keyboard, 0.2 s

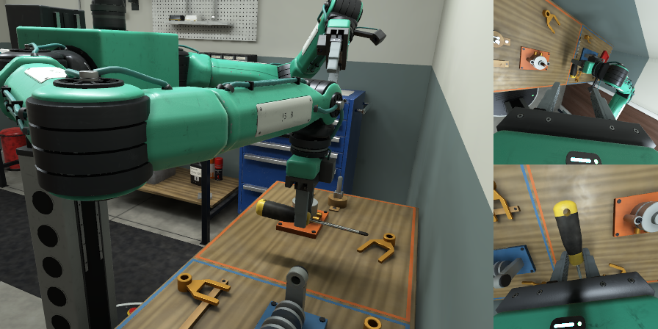R 113 300 608, 0 100 1, 38 -1 92, 26. L 189 72 830, -20 70 -68, -20 -71 -67, 58. Base. Camera 398, 1 32 95, 100 -4 0

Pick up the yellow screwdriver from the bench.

R> d5 r42 w11 i2 e5 x26
